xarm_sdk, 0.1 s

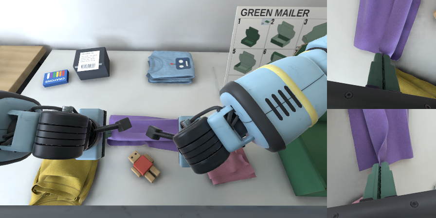R 404 -59 823, 46 1 -89, 89 1 46, 2. L 417 166 835, 46 0 -89, -89 0 -46, 1. Base. Head 0 54. Camera 201 0 1257, 58 0 -81, 0 -100 0
right.set_servo_cartesian([404.2, -59.3, 823.3, 152.5, -0.2, 90.6])
right.set_gripper_position(15)
left.set_servo_cartesian([416.5, 166.0, 834.7, -152.5, 0.2, -89.8])
left.set_gripper_position(10)
base.move(0.0, 0.0, 0.0)
head.move(0.1, 54.4)

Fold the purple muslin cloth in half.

right.set_servo_cartesian([400.1, -59.3, 811.2, 151.5, -0.2, 90.6])
right.set_gripper_position(42)
left.set_servo_cartesian([411.3, 166.0, 817.6, -151.5, 0.2, -89.8])
left.set_gripper_position(6)
base.move(-0.1, -0.1, 0.0)
